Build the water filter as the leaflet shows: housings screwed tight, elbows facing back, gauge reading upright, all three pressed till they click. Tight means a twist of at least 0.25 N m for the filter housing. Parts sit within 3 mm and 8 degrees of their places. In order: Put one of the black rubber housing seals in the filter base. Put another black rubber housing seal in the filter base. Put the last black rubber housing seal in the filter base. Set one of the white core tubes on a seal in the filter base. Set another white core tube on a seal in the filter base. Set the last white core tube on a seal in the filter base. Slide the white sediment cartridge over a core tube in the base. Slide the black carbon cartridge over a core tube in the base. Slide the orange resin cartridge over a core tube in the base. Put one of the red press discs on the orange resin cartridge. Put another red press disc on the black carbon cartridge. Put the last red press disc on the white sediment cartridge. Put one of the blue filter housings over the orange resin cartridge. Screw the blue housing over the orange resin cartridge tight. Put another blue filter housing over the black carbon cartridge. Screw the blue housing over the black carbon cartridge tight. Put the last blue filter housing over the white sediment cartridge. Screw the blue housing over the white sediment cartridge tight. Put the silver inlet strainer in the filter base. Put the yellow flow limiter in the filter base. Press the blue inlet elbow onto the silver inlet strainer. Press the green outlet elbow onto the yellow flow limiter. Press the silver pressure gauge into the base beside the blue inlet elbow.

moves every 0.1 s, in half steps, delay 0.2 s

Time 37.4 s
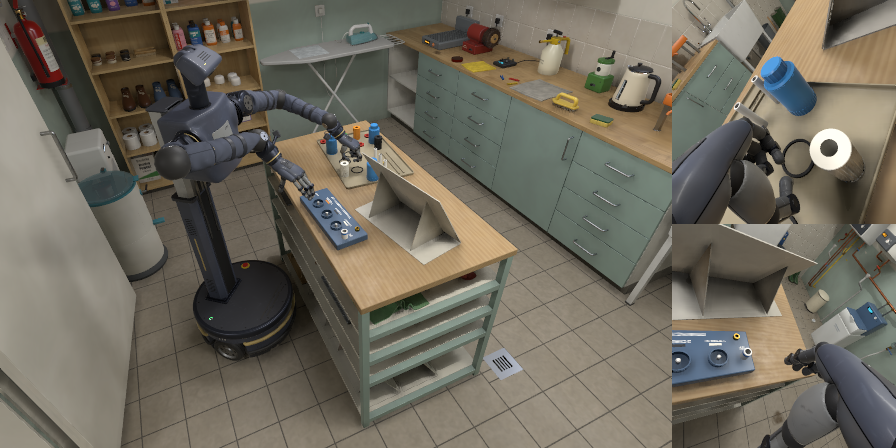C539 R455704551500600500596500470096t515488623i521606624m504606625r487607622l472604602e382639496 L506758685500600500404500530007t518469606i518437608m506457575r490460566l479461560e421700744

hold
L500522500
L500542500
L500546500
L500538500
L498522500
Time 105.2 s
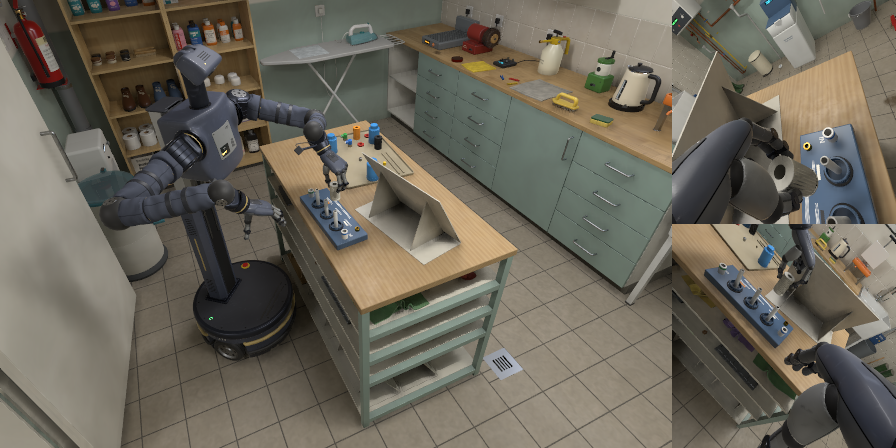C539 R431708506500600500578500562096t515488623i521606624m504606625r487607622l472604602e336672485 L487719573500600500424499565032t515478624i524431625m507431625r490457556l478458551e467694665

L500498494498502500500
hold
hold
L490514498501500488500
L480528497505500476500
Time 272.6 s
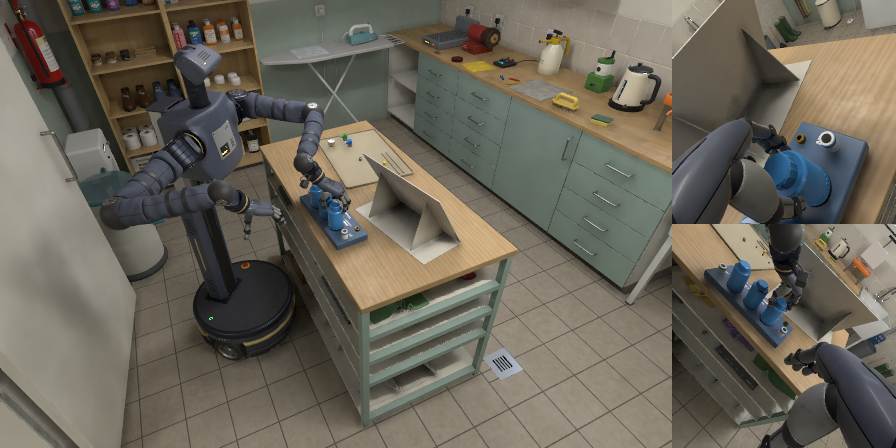C539 R431708506501600500578500562096t515488623i521606624m504606625r487607622l472604602e336672485 L487739568500600498405501532049t515486625i524422625m506421625r490460561l479460555e469679660

L500500500500584502500e504486542
L500500502498576502500
L500500502498572500500t502463489r500499499l500499498
L500500502498570500500
L500500502500570502500
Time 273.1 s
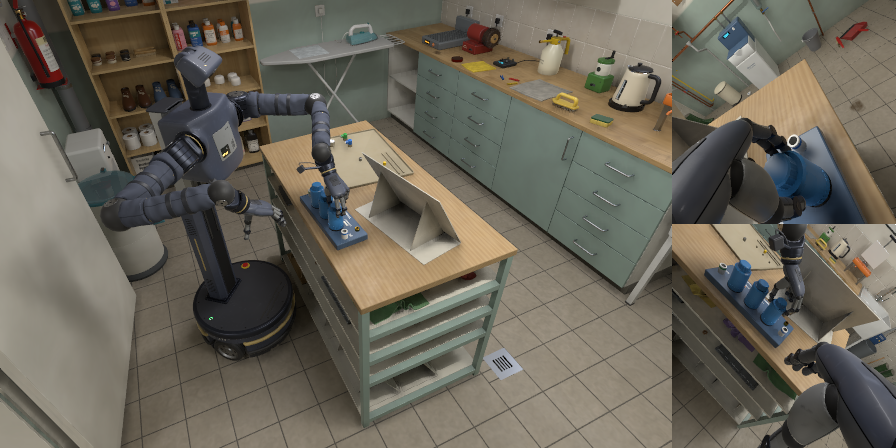C539 R430708506500600500578500562096t515488623i521606624m504606625r487607622l472604602e336673485 L487739568498600498458501591049t515486625i524422625m506421625r490459557l479459552e470677670

L500500502500572500500r499499499e497528476
L500500500500576500500
L500500500500582500500
L500500500500592500500
L500500500500596500500
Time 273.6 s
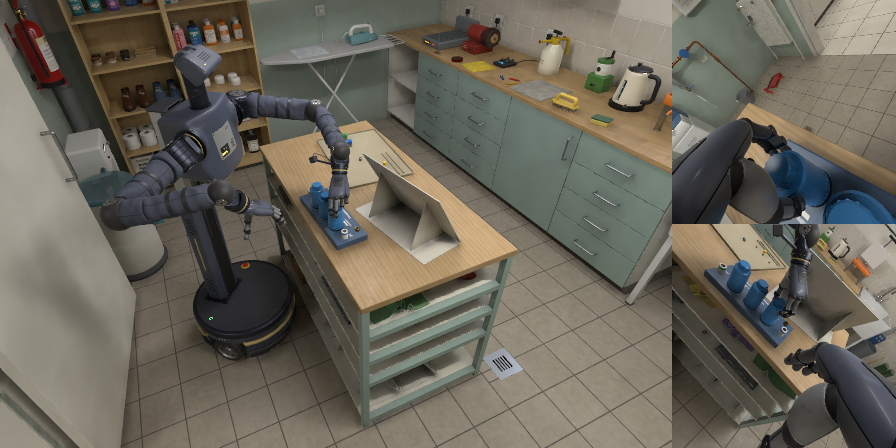C539 R430708506501600500578500562096t515488623i521606624m504606625r487607622l472604602e336672485 L487739568498600500524501597049t515486624i524422625m506422625r490458556l478458551e469686663

L500500500500584500500
L500500500502562500500
L500500500502534500500
hold
L500500502
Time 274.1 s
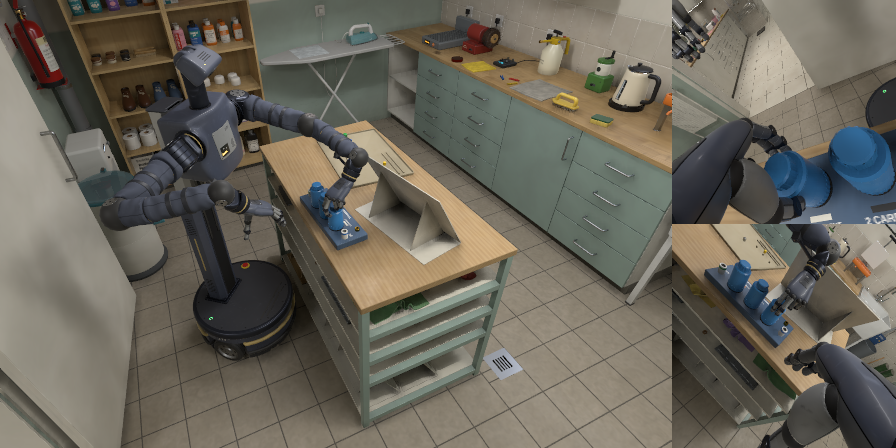C539 R430708506500600500578500562096t515488623i521606624m504606625r487607622l472604602e336672485 L487739568497600501581502558049t515486624i524422625m506422625r490458556l478458551e461686638

hold
hold
L500498500t501475495i499513498m500513497
Lt500494500i500503500m500503500
Lt500501500i500499500m500499500
Lt500502500i500498500m500498500
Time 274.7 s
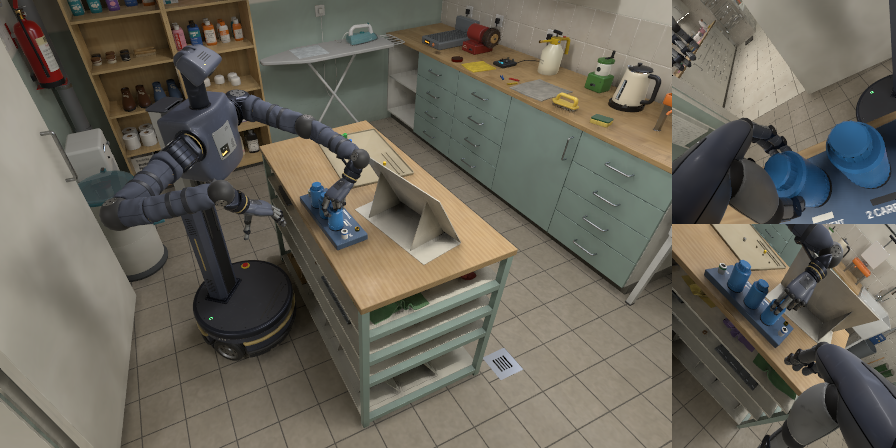C539 R430708506500600500578500562096t515488623i521606624m504606625r487607622l472604602e336672485 L487739568497600502583501556050t515487624i524422626m506421625r490458556l478458551e461686638

L500498502t500502500i500497500m500497500
L500498502500496500500t500505500i500495500m500495500r500500501l500500501
L500494500500474500500t500508500i499491500m500491500r500500503l500502504e520496551
L500490500500448500500t500506500i499494500m500494500r500501503l501503504
L500486504500424500500t500502500r500502507l500501504
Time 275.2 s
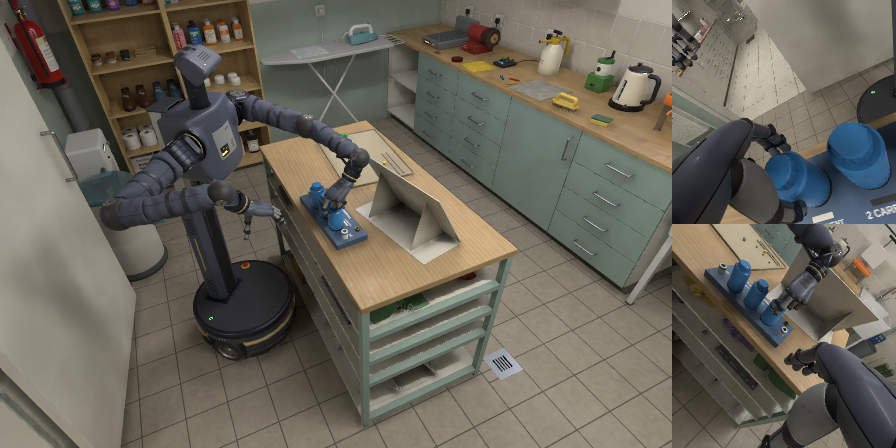C539 R430708506500600500578500562096t515488623i521606624m504606625r487607622l472604602e336672485 L487739568498600501578501563063t515493625i524415626m506414626r490458557l478459552e463685642

L500486504500410500500r500501505l500500502
L498490502498410500500t500499500l500500502e520474593
L498494500498416500500r500500502l501500502e513450569
L498498500498422500500r500500502
L498500500498428500500r500500502l501500502
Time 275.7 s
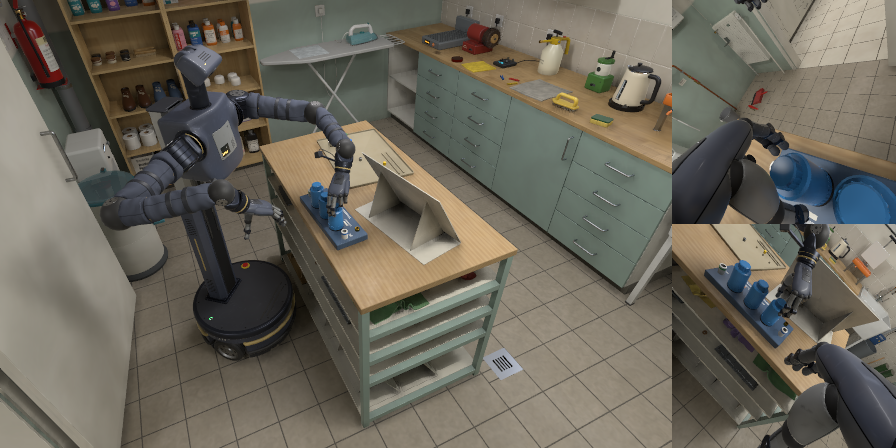C539 R431707506500600500578500562096t515488623i521606624m504606625r487607622l472604602e336672485 L487736568497600500513500599068t515495625i523412626m506411625r490459564l478461557e470679666

L498500500498434500500
L500498500500434500500e500478498
L498500500500430500500l500500501e502522498
Re500500500 L500500500500424500500e500548490
L502500500500418500500
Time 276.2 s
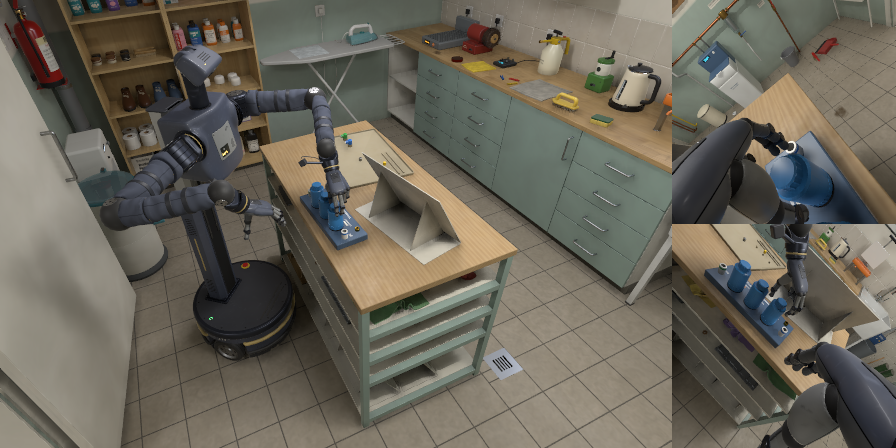C539 R430707506500600500578500562096t515488623i521606624m504606625r487607622l472604602e336672485 L487736568498600498451501587068t515495625i523412626m506411625r490459566l479461559e470672670

L500502500500408500500
L500504498500398500500
L500510498502394500500
L500514500502402500500
L498514500502420500500e479504425
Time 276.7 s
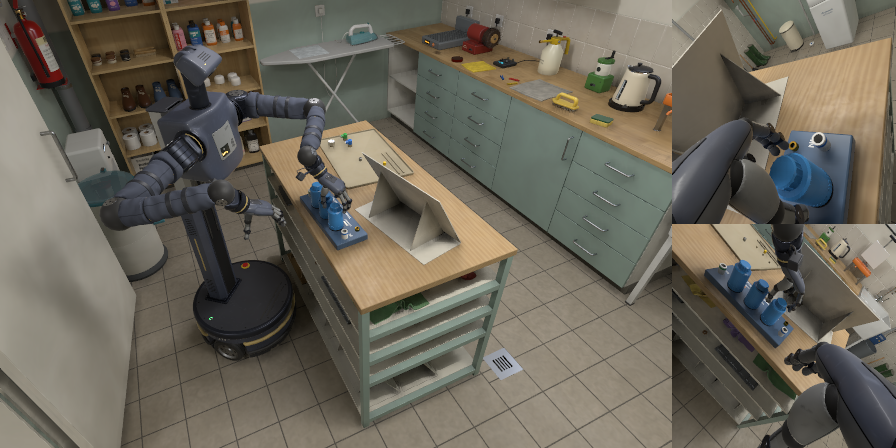C539 R430707506500600500578500562096t515488623i521606624m504606625r487607622l472604602e336672485 L487737568500600497402501519068t515495625i523412626m506411625r490459566l478461559e468679655

Re500500500 L498510502502444500500e481494443
L500502502502472500500
L498500502502492500500
hold
hold
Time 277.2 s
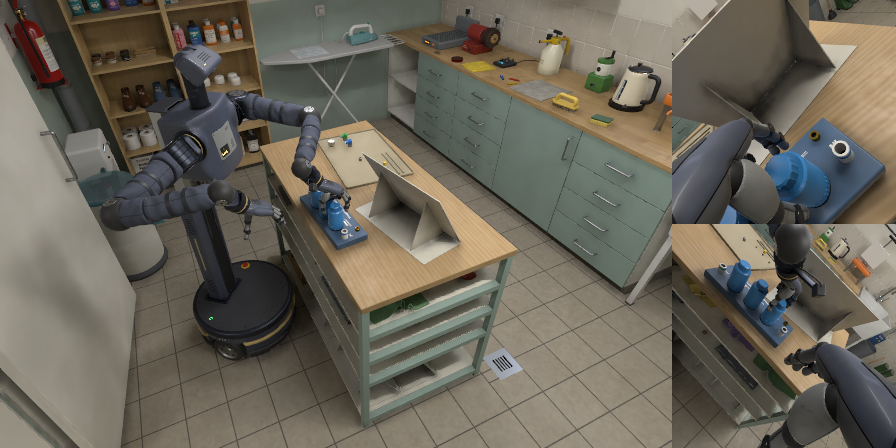C539 R430708506500600500578500562096t515488623i521606624m504606625r487607622l472604602e336672485 L487739568502600498403501477068t515495625i523412626m506411625r490459566l478461559e465680644

L500502500t500496500i500504500m500505500
hold
L500502502t500496500i500504500m500505500
Lt500496500i500504500m500505500
Lt500496500i500504500m500505500
L500500500t500496500i500505500m500505500
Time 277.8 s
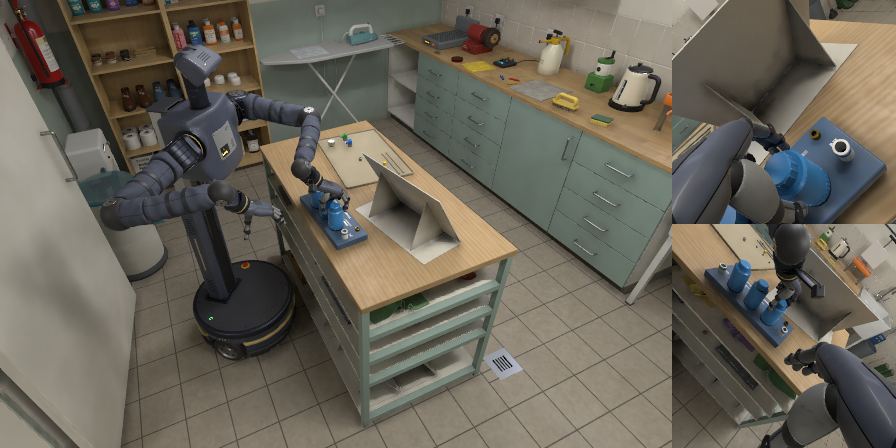C539 R430708506500600500578500562096t515488623i521606624m504606625r487607622l472604602e336672485 L487739568502600498403502477059t515491625i523416626m506417626r490459566l478461559e465680644

Lt500496500i500505500m500500499
Lt500495499i500502499m500503499
Lt501481497i499508499m500510498r500500498l501500498
L498500500500504500500t503468493i499516498m500517496r500500497
L500498500500526500500t503464491i499519497m499519495l501500497
L500498500500552500500t503463490i499520496m499521494r500500497
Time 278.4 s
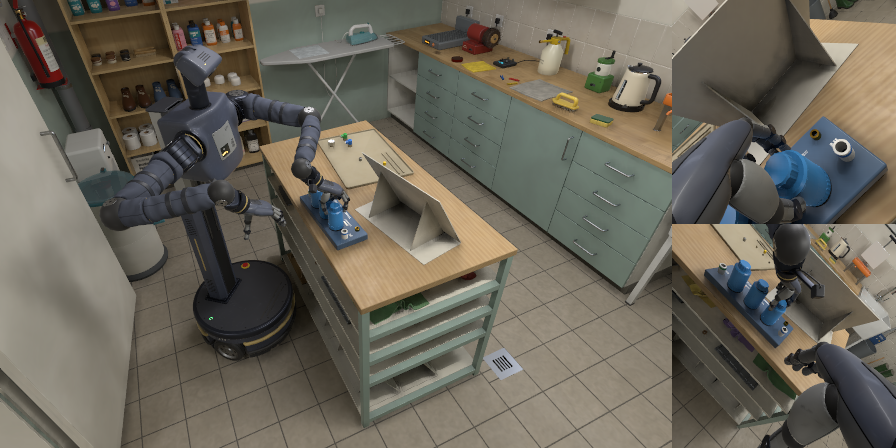C539 R431708506500600500578500562096t515488623i521606624m504606625r487607622l472604602e336672485 L487739568502600498403501477051t515486624i523420625m506420625r490460565l479461558e465680644

L500500500500578500500i498520496r500500497l501500498
L500500500500594500500r500500497l500500498e520488583
Re500500500 L500500500498602502500r500500497l500500498
L498500500498600502500e511490574
L498500500498590500500r500499497l500499498e507486556
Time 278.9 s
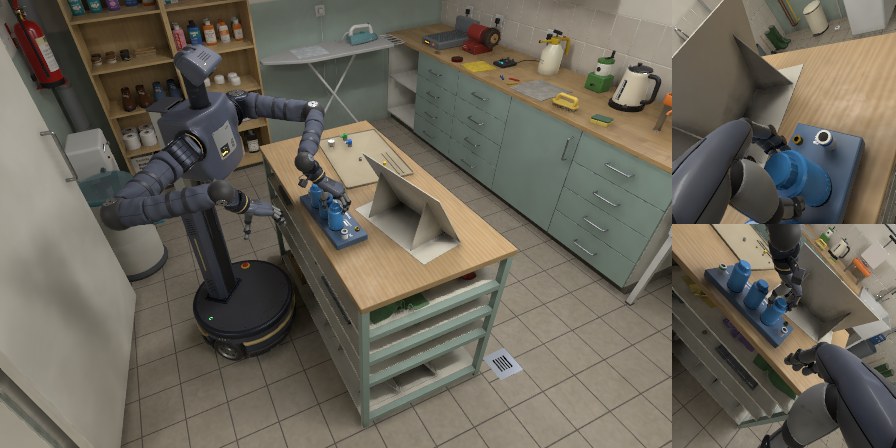C539 R431707506501600500578500562096t515488623i521606624m504606625r487607622l472604602e336671485 L487739568500600498408501539049t515486624i524421625m505422625r490460561l479460555e469678661

L498500500500580500500e503480532
L498500500500574500500
L498500500500570502500r500499498l500499499
L498500500498568502500
L498500500498568500500
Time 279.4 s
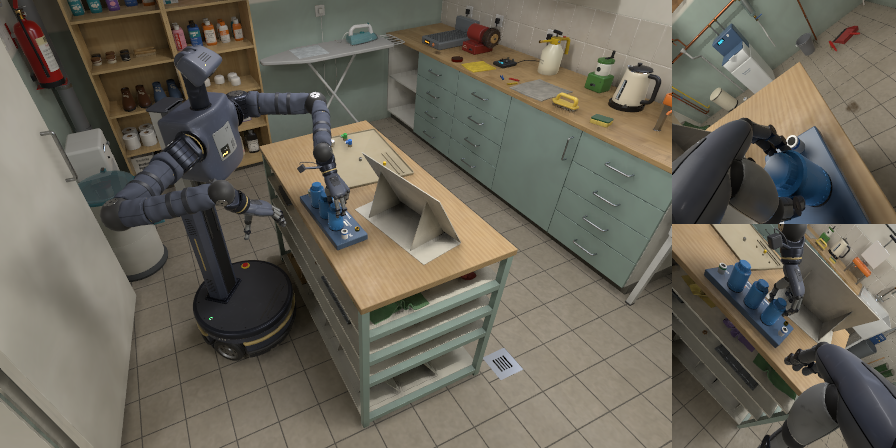C539 R431708506500600500578500562096t515488623i521606624m504606625r487607622l472604602e336672485 L487739568499600499463501593049t515485624i524421625m505422625r490459557l478459552e470676670

L498500502500572500500r499498499l500499499e497530474
L498500500500576500500
L498500500500582500500
L498500502500592500500
L498500502500594500500
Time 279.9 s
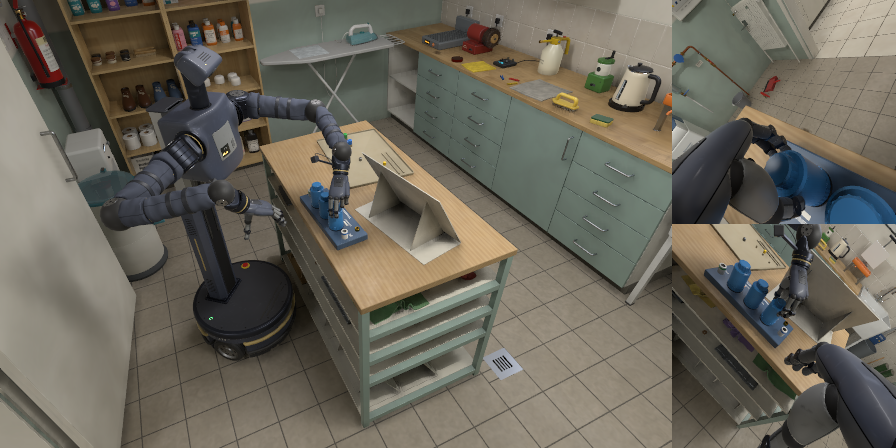C539 R431708506500600500578500562096t515488623i521606624m504606625r487607622l472604602e336672485 L487740568497600500528501596049t515486624i524421625m505422625r490457556l478458551e469685661

L498500502500580500500
L498500502500556500500
L498500502502528498500
L498500502502508498500
hold
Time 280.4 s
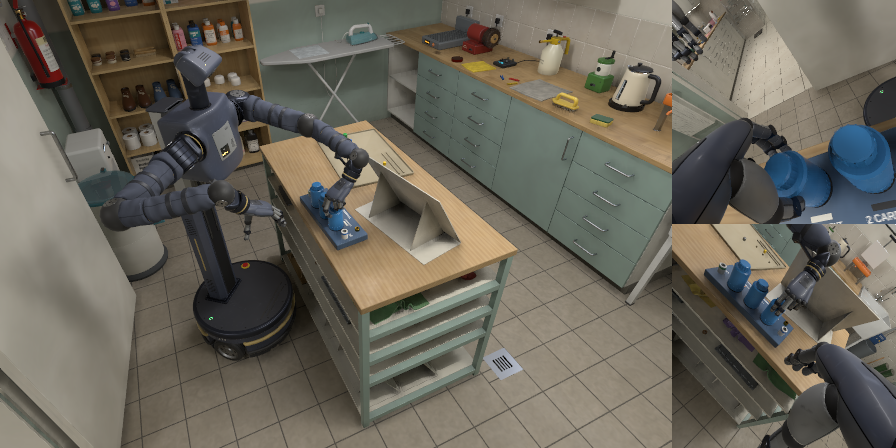C539 R431708506500600500578500562096t515488623i521606624m504606625r487607622l472604602e336672485 L487740568497600501582502557049t515486624i524422625m505422625r489457556l478458551e461686638

hold
L498498502t501478496i499511498m501511497
Lt500498500i500501500m500501500
Lt500501500i500498500m500499500
L500498504t501502500i500497500m500497500
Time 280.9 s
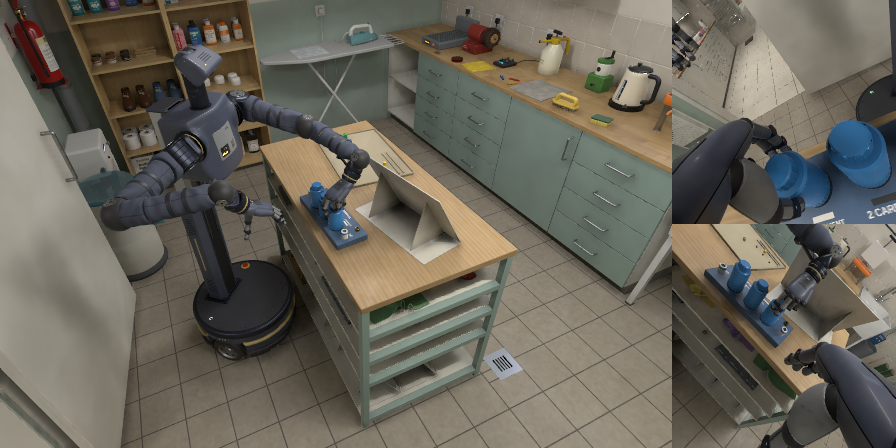C539 R431708506500600500578500562096t515488623i521606624m504606625r487607622l472604602e336672485 L487740568497600502583501556050t514487624i524422625m505422625r489457556l478458551e461685638

Lt501502500i500496500m500496500
L502498502500496500500t501506500i500493500m500493500r500501502l500501501
L502494500500474500500t500507500i500493500m501492500r500502504l500501502e520496543
L502492500500448500500t500505500m501495500r501503505l501502505
L502488504500424500500t500501500m501498500r500501506l501501503
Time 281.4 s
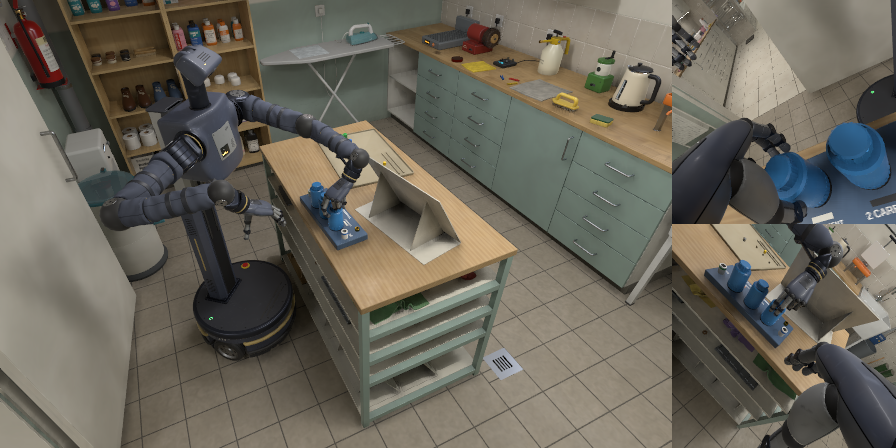C539 R430708506501600500578500562096t515488623i521606624m504606625r487607622l472604602e336672485 L487739568497600502578501562065t515494625i524414625m505414625r490458558l477459552e463685642

L500484504498410500500m501500500r500500504l501501505e529488615
L498486502498408498500r500499503l501501504e522466595
L498494500498414498500r500500502e513452571
L498500498498422500500r500500502
Re498500500 L498500500498430500500l500500501e503438522
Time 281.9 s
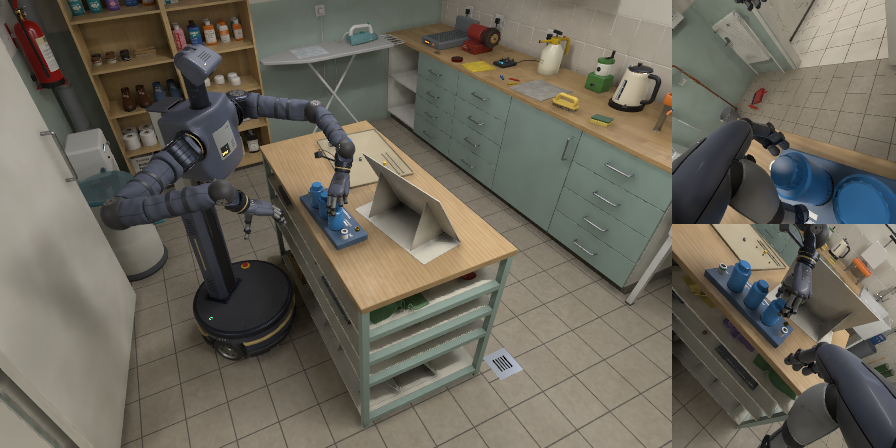C539 R430708506500600500578500562096t515488623i521606624m504606625r487607622l472604602e336672485 L487736568498600500513500599068t515495624i524412625m506412625r490459564l479461559e470679666

L498498500498436500500r500501501
L500498502498436502500e498458500
L498500500500432502500e500502496
L498500500500428500500e502538492
Re502500500 L500500500500422500500e499552480
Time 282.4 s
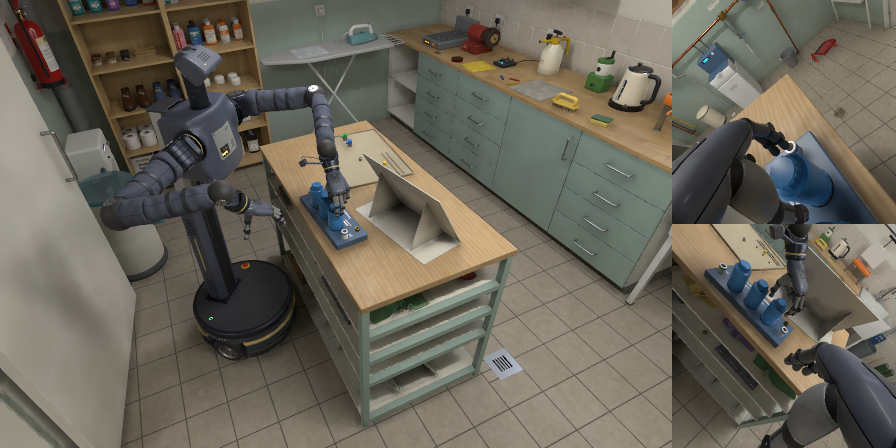C539 R430707506501600500578500562096t515488623i521606624m504606625r487607622l472604602e336672485 L487736568498600498452501588068t515495625i524412625m506412625r490460566l479461559e470669669

L502502500500410500500
L502504498500400500500
L500508498502396498500
L498512500502400500500e480514413
L498512500502416500500
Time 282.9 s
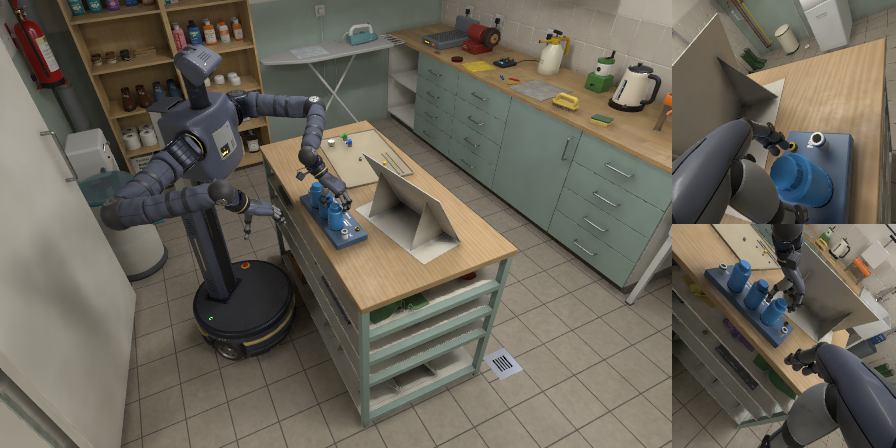C539 R430707506500600500578500562096t515488623i521606624m504606625r487607622l472604602e336672485 L487737568501600497403501523068t515495625i524412625m506412625r490460566l479461559e468677656

L500510502502438500500
L498506502502468500500
L498502502502490500500
hold
hold
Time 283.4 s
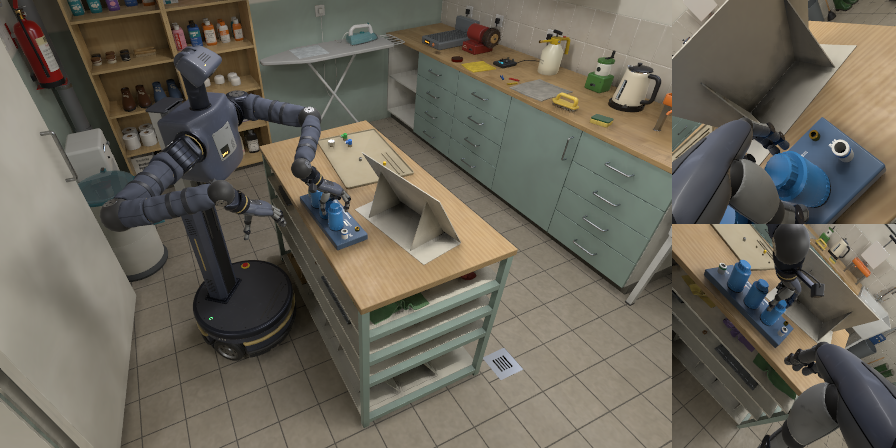C539 R431708506500600500578500562096t515488623i521606624m504606625r487607622l472604602e336673485 L487739568502600498403502477068t515495624i524412625m506412625r490460566l479461559e465680644

L500502500t500496500i500505500m500505500
hold
L500502500t500496500i500505500m500505500
Lt500496500i500505500m500505500
Lt500496500i500505500m500505500
Lt500496500i500505500m500505500
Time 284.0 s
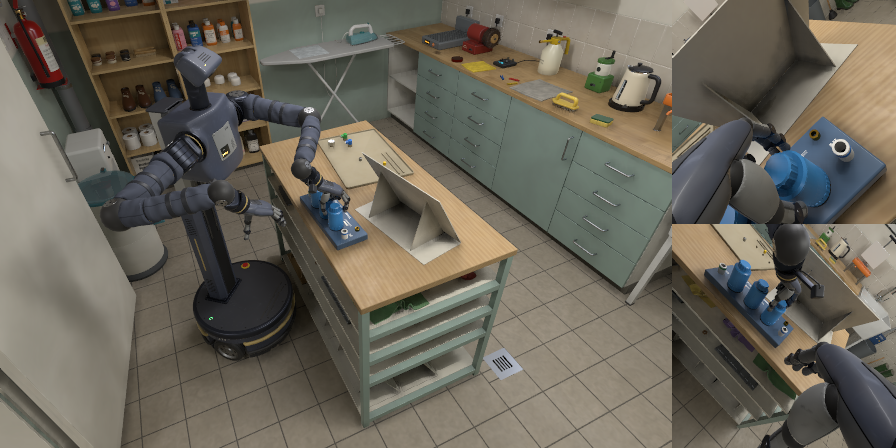C539 R431708506500600500578500562096t515488623i521606624m504606625r487607622l472604602e336673485 L487740568502600498403502477058t515491625i524418625m506417625r490460566l479461559e465680643

Lt500496500i499500500m500499500
Lt501495500i499503500m500503500
Lt501481498i499510499m500510498r500499498l500500498
L500500502500504500500t502468493i499518497m500517495r500500497l501500497
L500500502500524500500t503464490i498520496m499519494r500500497
L500500500500548500500t503463489i498521496m499520494r500500497l501499497
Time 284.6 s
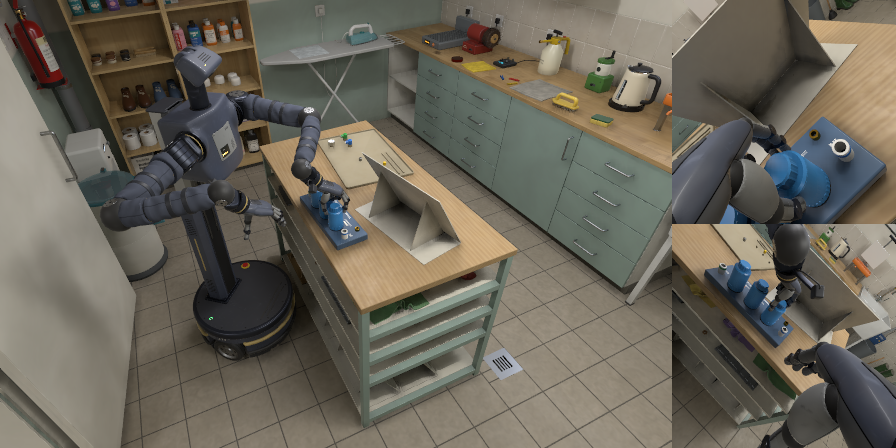C539 R431708506500600500578500562096t515488623i521606624m504606625r487607622l472604602e336673485 L487740568502600498403502478050t515486625i524421625m506421626r490459565l478461558e465680644

L500500500500572500500r500500497e519486561
L500500502500588502500r500500497l500500498
L500500502500596502500r500500497l500500498e518488581
Re500506500 L500500500498596500500
L500500500498590500500r500499497l500499498
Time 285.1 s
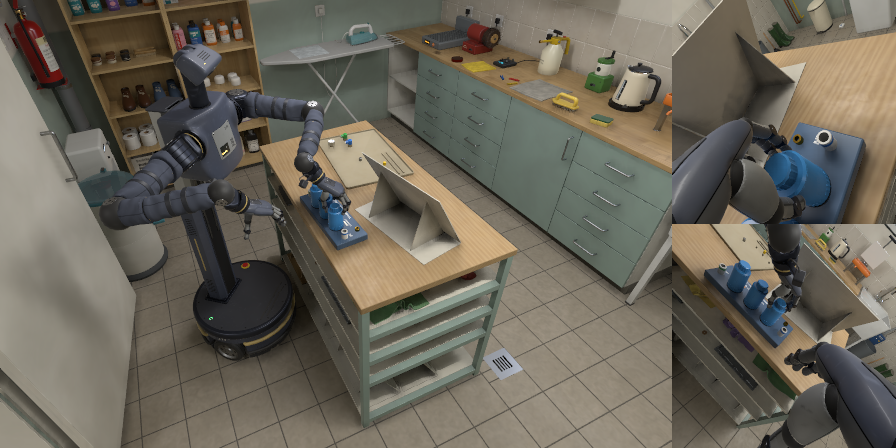C539 R431707506501600500578500562096t515488623i521606624m504606625r487607622l472604602e336672485 L487740568500600498407501536049t516485624i525421625m505422625r490460560l479460554e469678660

L500500500500584502500e504486538
L500500502500578502500
L500500500500572500500t501463490r500499499l500499499
L500500500498568502500
L500500500500568502500
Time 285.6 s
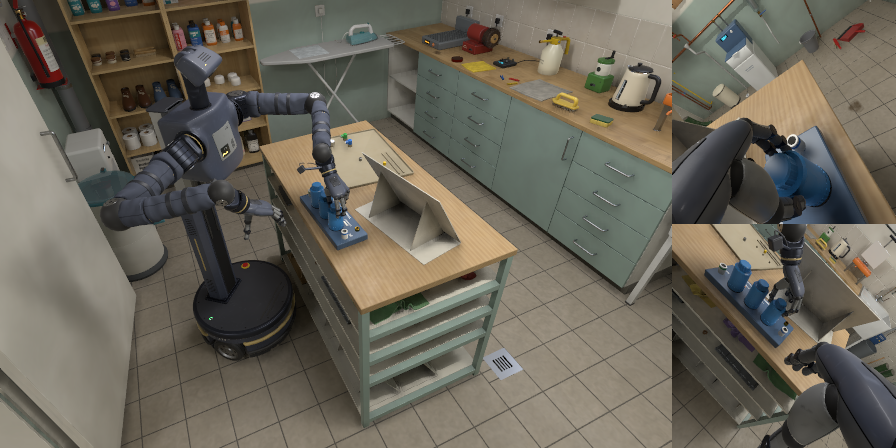C539 R430708506500600500578500562096t515488623i521606624m504606625r487607622l472604602e336673485 L487740568499600499460501592048t516485624i525422625m505422625r490459557l478459552e470676670

L500498500500570500500r499498499e493554482
L500498500500570500500e488566466
L500500502500566500500
L500500502500558500500
L500500500500536500500
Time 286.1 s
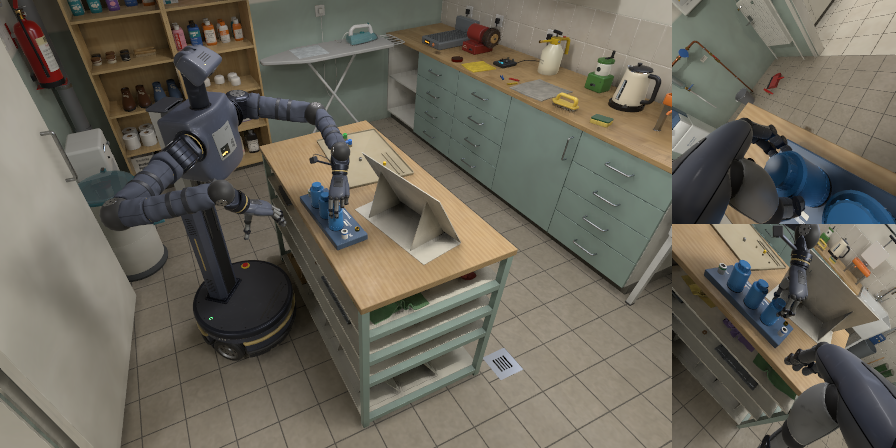C539 R431708506500600500578500562096t515488623i521606624m504606625r487607622l472604602e336672485 L487740568497600499522501598048t515486624i525422625m505422625r490457556l478458551e468689664

L498500502500514500500
hold
L498500502
L498500502500506500500
L498500502500528498500t498462489m502518495
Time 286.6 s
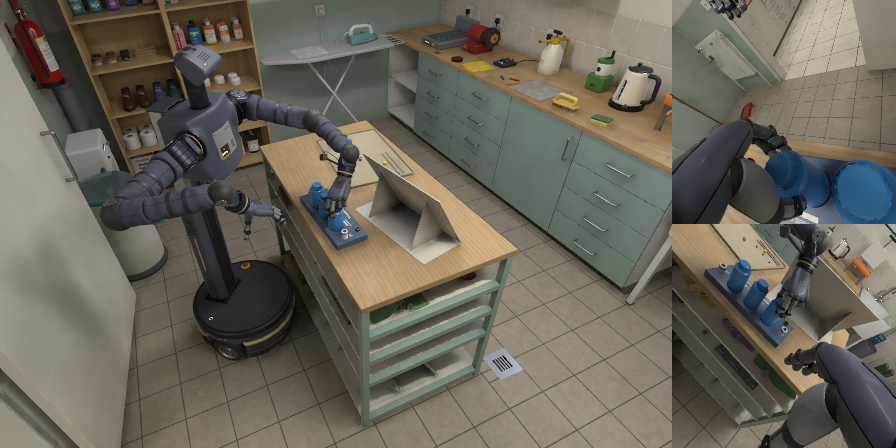C539 R431708506500600500578500562096t515488623i521606624m504606625r487607622l472604602e336672485 L487740568497600500542502591048t517486625i524422625m504423625r490457556l478458551e467690659

L498500502500548498500
L498498502500538500500
hold
Lt492462489
L496500504502506500500
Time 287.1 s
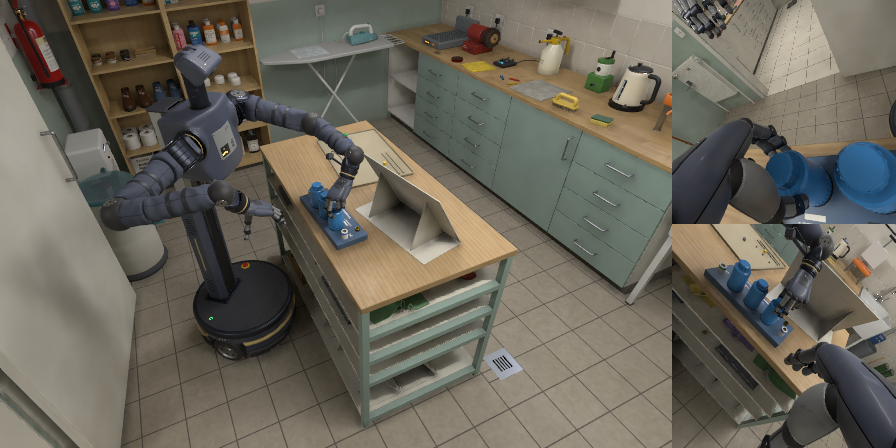C539 R431708506500600500578500562096t515488623i521606624m504606625r487607622l472604602e336672485 L487740568497600500561502579048t521486625i524422625m505423625r490457556l478458551e466690652

L496500504
Lt490462489
hold
L496500504500512500500t489462489
L496500504500518500500
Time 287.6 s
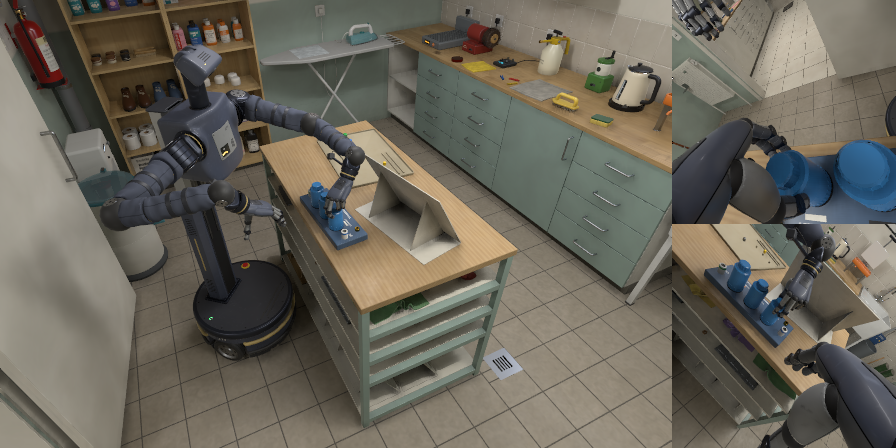C539 R431708506500600500578500562096t515488623i521606624m504606625r487607622l472604602e336672485 L487740568497600501562501579048t521486625i524422625m505423625r490457556l478458551e466690651

L496500504502516500500t488462488
hold
L498500504500506498500t487462488
hold
Lt486462488
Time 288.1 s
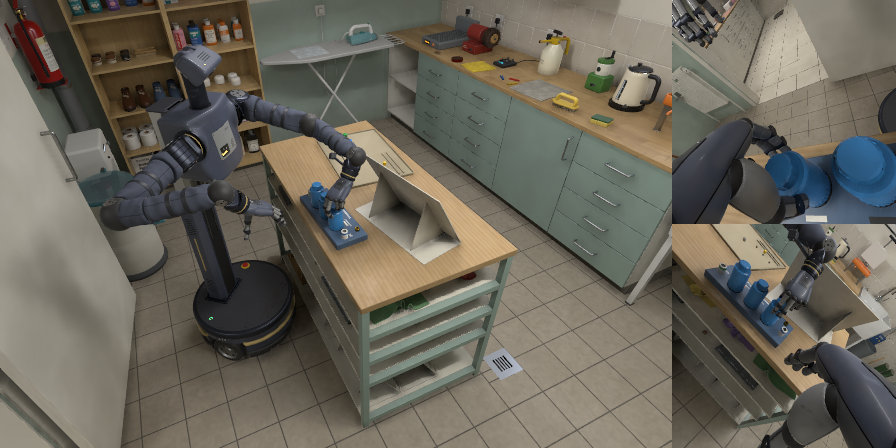C539 R430708506500600500578500562096t515488623i521606624m504606625r487607622l472604602e336672485 L487740568497600501567501574048t520486625i524422625m505423625r490457556l478458551e465689649

L500500502t494471493i499515497m501514496
L500498502500500500500t496490499i500505500m501505499
L500496502500494500500t500501500i500499500m500499500
Lt500502500i500498500m500498500
Lt500503500i500497500m500497500
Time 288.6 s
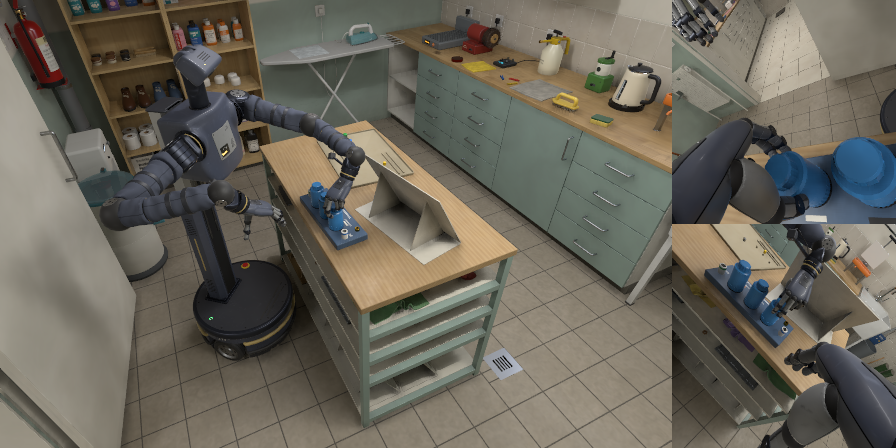C539 R430708506500600500578500562096t515488623i521606624m504606625r487607622l472604602e336672485 L487740568497600501565501576051t520487625i524421626m505421626r490457556l478458551e465690650

Lt500504500i500497500m500497500
Lt498509500i500490500m501490500r500502504l501502502
Lt497506500i500493500m501492500r500501503l500501503
L500496500t497503500i500497500m501496500r500502507l501502506
L500476500t497500500r500501504
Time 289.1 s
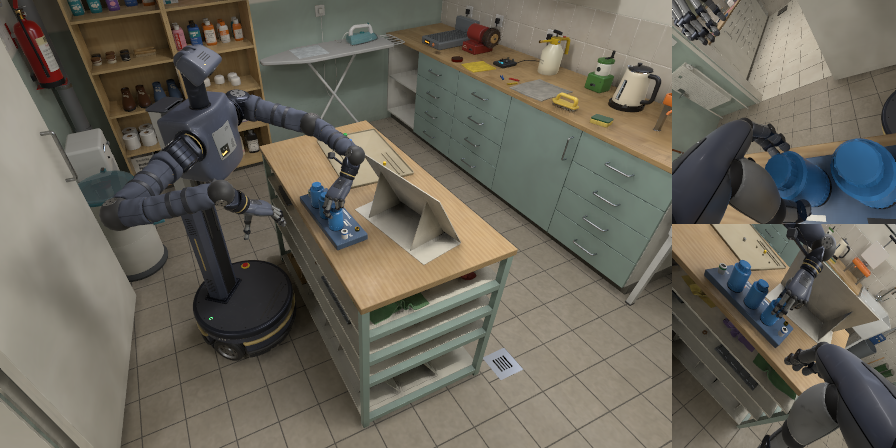C539 R430708506500600500578500562096t515488623i521606624m504606625r487607622l472604602e336672485 L487739568497600501565501576069t518495625i524411626m505411626r490458558l478460553e465690650

L500448500r500500504l500500503
L500422500r500500502l500500502e508456504
L498404500r500500502
L500394502
L500394506r500500501l501500501
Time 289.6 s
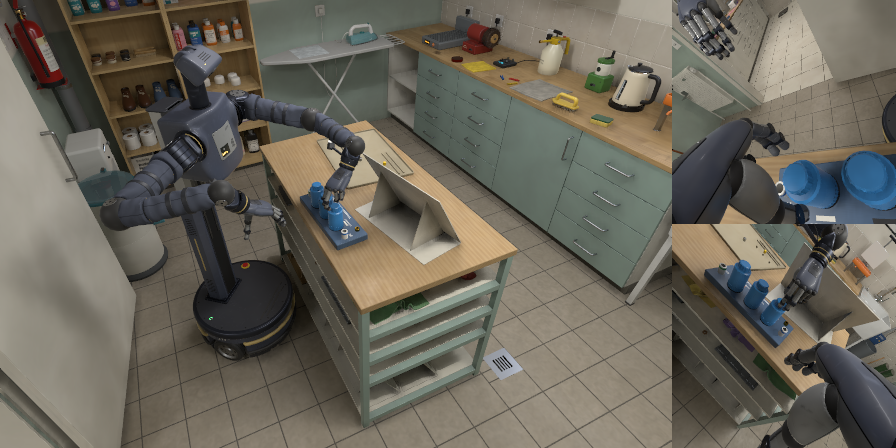C539 R431708506500600500578500562096t515488623i521606624m504606625r487607622l472604602e336672485 L487724568498600501565501576068t515495625i524412626m506411626r490459564l478461558e467681651

L505398522r500501501
L508408542502496500500e507452532
L515432569502482500500e514466577
L520460591500466500500e517484613
L523488603500462500500
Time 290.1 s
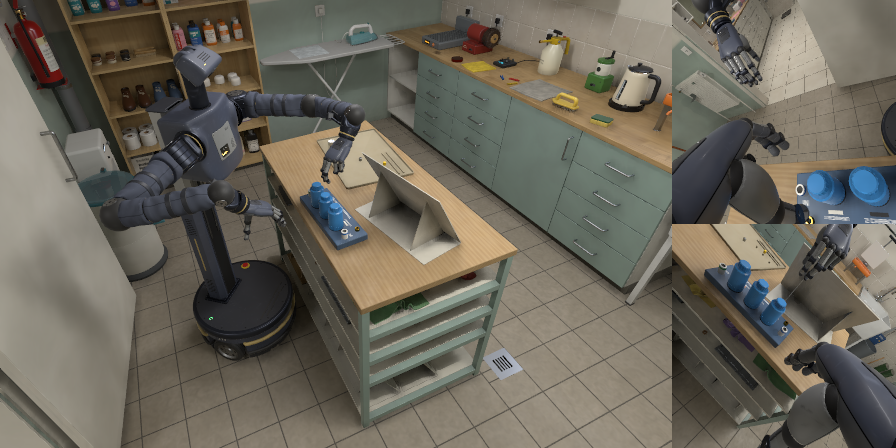C539 R430708506501600500578500562096t515488623i521606624m504606625r487607622l472604602e336672485 L489699576498600501560500580068t515495625i524412626m506411626r490460566l479461559e469669659

L523504605500464500500
L523514603500468502500
L523518601500468500500e483514609
L523518601500468500500e477510603
L523516603500470500500e470508597
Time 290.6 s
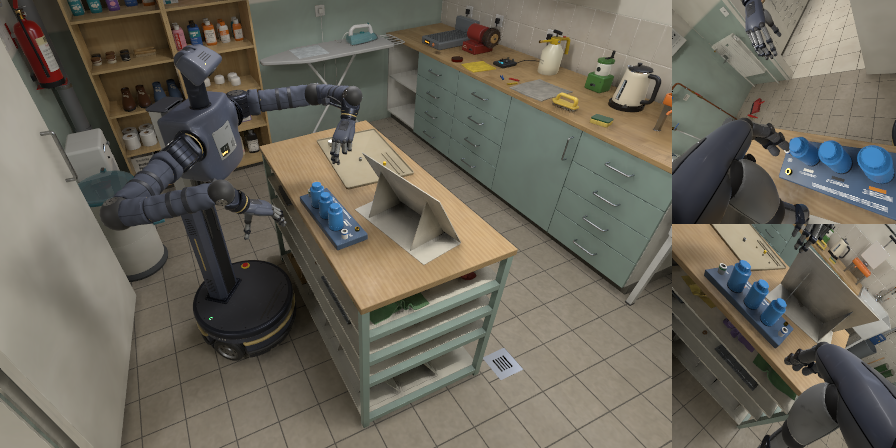C539 R431708506500600500578500562096t515488623i521606624m504606625r487607622l472604602e336672485 L495699604498600500531500595068t515495625i524412626m506411626r490460566l479461559e468672691

L523516605500470500500e466508592
L523518605502468500500e460508588
L523518603502468500500e455506578
L523518601500470500500e453506574
L523518603500470500500
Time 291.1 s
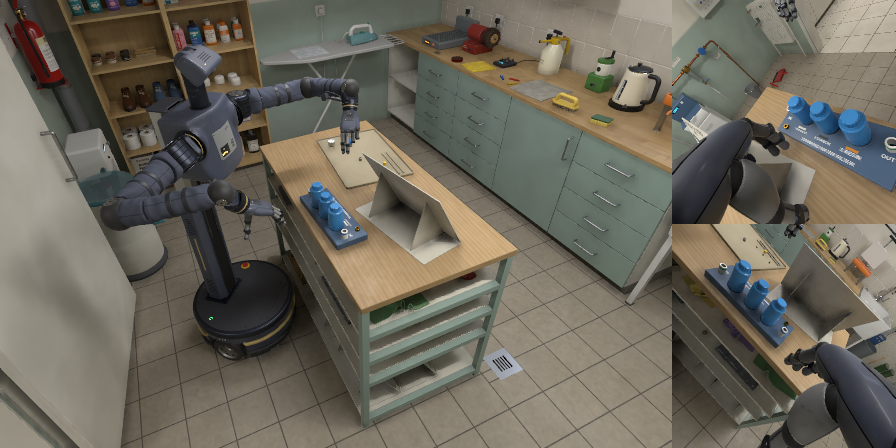C539 R431708506500600500578500562096t515488623i521606624m504606625r487607622l472604602e336672485 L502704632499600500502500600068t515495625i524412626m506411626r490460566l479461559e458674716

L523516603500468500500
L523518603502468500500
L523516603502470498500
L523516603502470498500
L523516603500468500500
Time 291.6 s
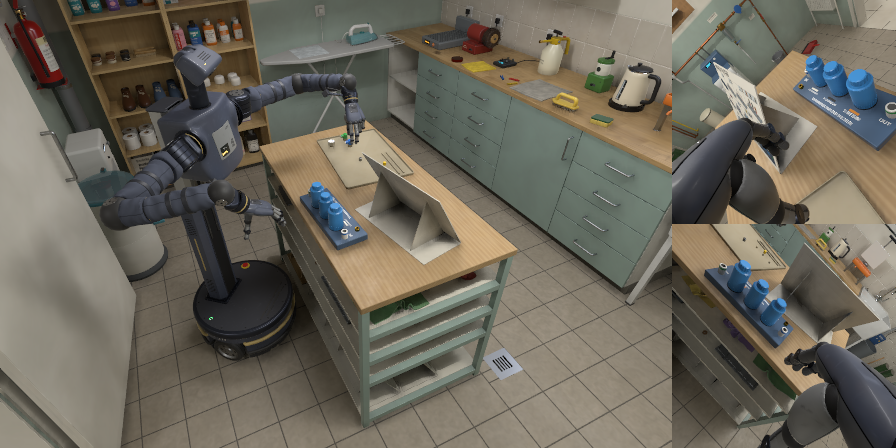C539 R431708506500600500578500562096t515488623i521606624m504606625r487607622l472604602e336672485 L508709660499600500473500596068t515495625i524412626m506411626r490460566l479461559e445676733

L523518603500468500500
L523520603500468500500
L522528599502466500500
L520538595502466498500
L518558583502472498500
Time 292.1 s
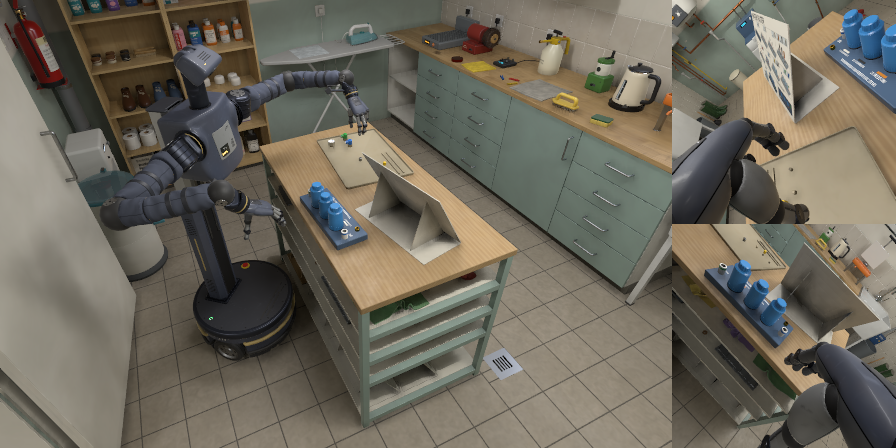C539 R430707506500600500578500562096t515488623i521606624m504606625r487607622l472604602e336672485 L514714688499600500445500583068t515495625i524412626m506411626r490460566l479461559e433676743

L515576567500480500500
L510592546500488500500
L507600528e502510500
L503602512e508510496
L500594502
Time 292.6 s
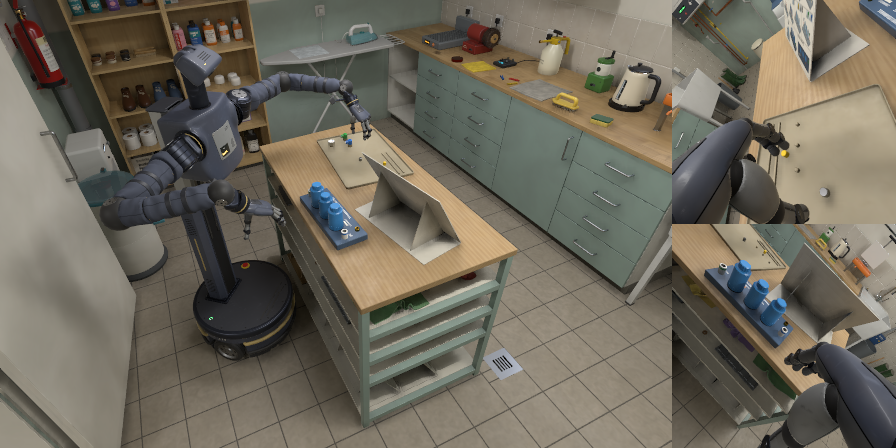C539 R431708506500600500578500562096t515488623i521606624m504606625r487607622l472604602e336672485 L518736704499600500432500573068t515495625i524412626m506411626r490460566l479461559e428678745

L500576500
L500556500
L500530500
hold
hold
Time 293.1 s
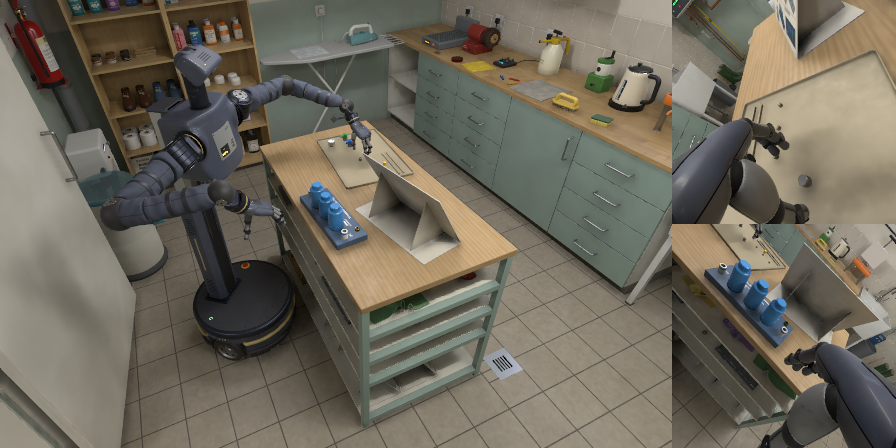C539 R431708506500600500578500562096t515488623i521606624m504606625r487607622l472604602e336672485 L518754705500600500432500573068t515495625i524412626m506411626r490460566l479461559e431682743

L498498498
hold
hold
Lt500501500i499497500m500506498
Lt500507500i497491500m499523490
Lt500513499i494486499m499537472
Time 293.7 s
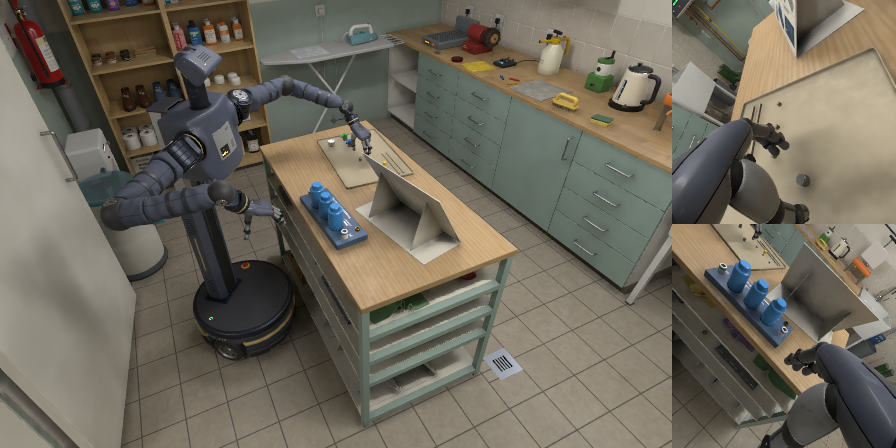C539 R431708506500600500578500562096t515488623i521606624m504606625r487607622l472604602e336672485 L518754705500600500432500573068t515495625i524412626m506412626r490460566l479461559e431682744

Lt500514498i494487498m500535460
Lt500510498i497492498m500520464
Li498496499m501507479
Li498499500m501502493
Li498500500m501500496
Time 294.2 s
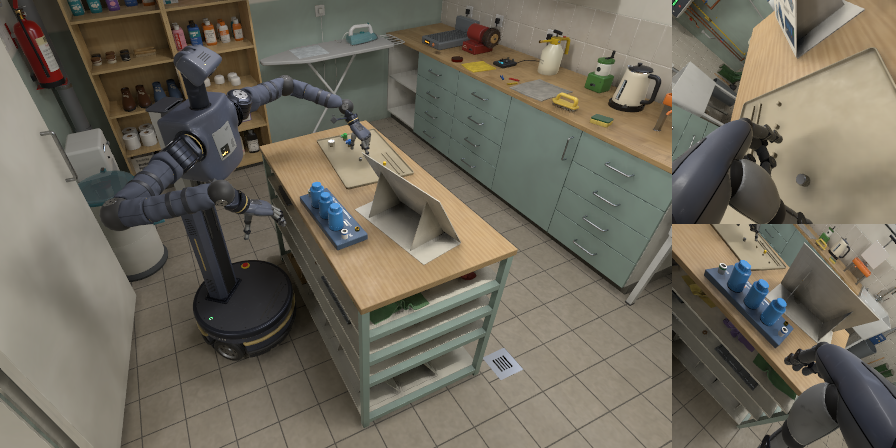C539 R431708506500600500578500562096t515488623i521606624m504606625r487607622l472604602e336672485 L518754705500600500432500573070t515511623i517395624m505456580r490460566l479461559e431682744

hold
Lm500500498
hold
L500506500t500488502i500506502
L500524500t500482502i500511502
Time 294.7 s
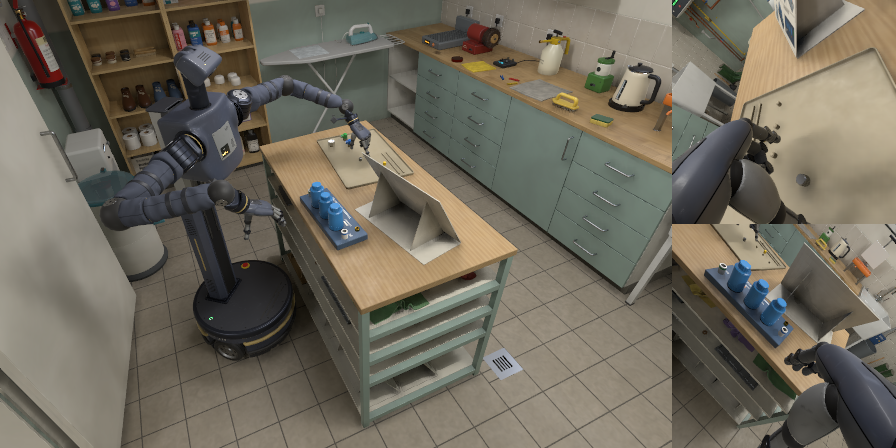C539 R431708506500600500578500562096t515488623i521606624m504606625r487607622l472604602e336672485 L518754705500600500432500573071t515512623i515395624m506457574r490460566l479461559e431682744

L500538500t500484501i500512501
L500538500t500489500i500511500
L500528502t500488500i500509500
L498514500t500486500i500511500
Lt500487500i500510500
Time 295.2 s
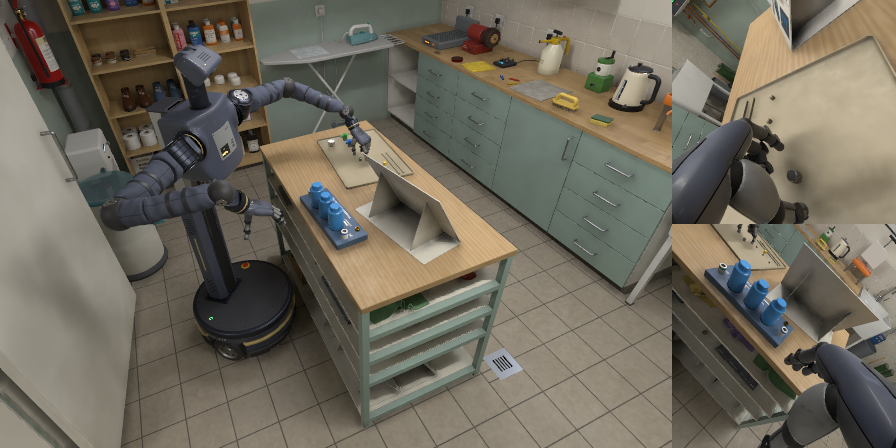C539 R431708506500600500578500562096t515488623i521606624m504606625r487607622l472604602e336672485 L518762705500600500432500573041t515490625i515412626m506457574r490460566l479461559e432685742

L500500500t500490500i500510500
Lt500498500i500512500
Lt500498500i500506500
Lt500501500
Lt500495499i500505499m500500499r500500499l500500499
